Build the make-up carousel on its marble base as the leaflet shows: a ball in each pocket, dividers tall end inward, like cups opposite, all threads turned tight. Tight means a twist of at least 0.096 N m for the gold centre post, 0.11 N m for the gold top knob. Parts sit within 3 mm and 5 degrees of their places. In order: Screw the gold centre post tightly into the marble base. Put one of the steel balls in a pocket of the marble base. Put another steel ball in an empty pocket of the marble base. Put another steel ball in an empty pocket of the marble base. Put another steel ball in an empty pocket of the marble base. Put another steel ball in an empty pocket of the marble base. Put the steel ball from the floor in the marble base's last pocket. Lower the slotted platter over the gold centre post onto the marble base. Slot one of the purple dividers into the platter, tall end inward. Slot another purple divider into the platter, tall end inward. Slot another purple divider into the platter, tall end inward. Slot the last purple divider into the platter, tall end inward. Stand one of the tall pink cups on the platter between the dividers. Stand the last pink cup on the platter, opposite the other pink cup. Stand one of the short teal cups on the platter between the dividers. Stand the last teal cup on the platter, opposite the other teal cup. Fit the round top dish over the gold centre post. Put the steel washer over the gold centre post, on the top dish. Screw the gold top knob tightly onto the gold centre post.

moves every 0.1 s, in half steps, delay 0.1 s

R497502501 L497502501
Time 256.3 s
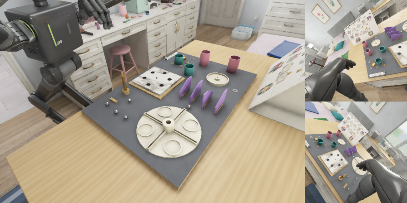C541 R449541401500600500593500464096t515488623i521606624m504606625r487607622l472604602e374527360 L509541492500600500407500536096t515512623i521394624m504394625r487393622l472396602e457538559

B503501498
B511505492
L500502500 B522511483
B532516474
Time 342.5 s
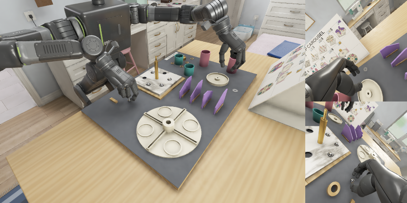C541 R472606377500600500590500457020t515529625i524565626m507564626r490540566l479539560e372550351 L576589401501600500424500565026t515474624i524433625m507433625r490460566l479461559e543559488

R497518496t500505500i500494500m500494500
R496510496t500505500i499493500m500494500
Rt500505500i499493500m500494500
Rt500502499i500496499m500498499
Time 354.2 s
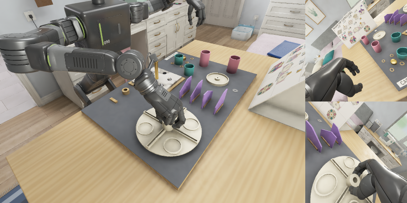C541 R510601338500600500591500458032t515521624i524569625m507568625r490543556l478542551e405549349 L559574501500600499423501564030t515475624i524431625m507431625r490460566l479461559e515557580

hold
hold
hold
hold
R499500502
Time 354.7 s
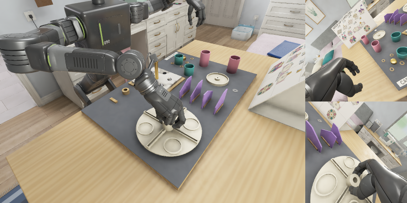C541 R510601338500600500591500458032t515521624i524569625m507568625r490543556l478542551e405549349 L559574501500600499423501564030t515475624i524431625m507431625r490460566l479461559e515557580

hold
hold
hold
hold
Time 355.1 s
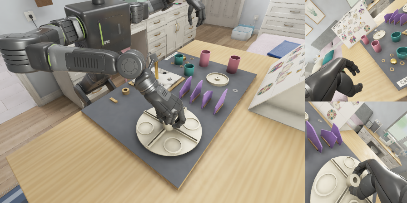C541 R510601338500600500591500458032t515521624i524569625m507568625r490543556l478542551e405549349 L559574501500600499423501564030t515475624i524431625m507431625r490460566l479461559e515557580

hold
hold
R498502499501500498500
R497506496502500496500
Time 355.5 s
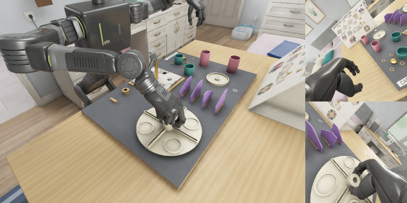C541 R510601338500600500591500458032t515521624i524569625m507568625r490543556l478542551e405549349 L559574501500600499423501564030t515475624i524431625m507431625r490460566l479461559e515557580

R497512496
R497514496
R498512499
hold
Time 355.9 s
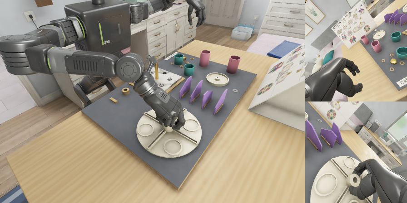C541 R510604338501600500591499458032t515521624i524569625m507568625r490543556l478542551e404550349 L559574501500600499423501564030t515475624i524431625m507431625r490460566l479461559e515557580

hold
Rt501519495m500492497
Rt501509499i499495499m500496499
Rt500499500i500501500m500501500
R498496499
R498486499t500499500i500502500m500502500
R498472499t500498500i500502500m500502500
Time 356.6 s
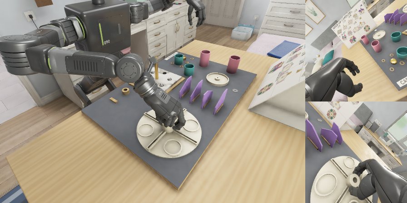C541 R510603338501600500591499458036t515519624i524570626m507570626r490543556l478542551e404550349 L559574501500600499423501564030t515475624i524431625m507431625r490460566l479461559e515557580

R496444498t500496500i500504500m500503500
R491418500t500491500i500510500m500510500r500498504l501498502
R479396503i500511500m500512500r500499504l500499503
R463386511r500498507l501498506
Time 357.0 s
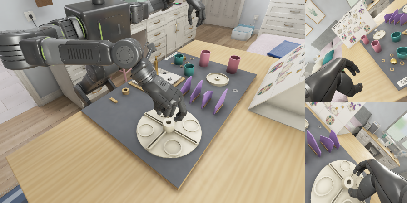C541 R509591338501600500591499458048t515514624i524577626m507576626r490542558l478541552e403547350 L559574501500600499423501564030t515475624i524431625m507431625r490460566l479461559e515557580

R443388516t500498500l500499503
R427396522r500500504e477436515
R409412526r500500502l500500502e464448514
R397424532r500500502e457456514
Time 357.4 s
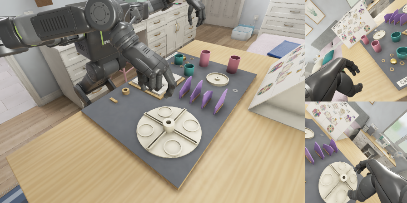C541 R498569342502600500591498458058t515510624i524583626m507583626r490541564l478540556e394539351 L559574501500600499423501564030t515475624i524431625m507431625r490460566l479461559e515557580

R389436534501500503500
R389440534r500500502l500500502
R387442533
R387444533
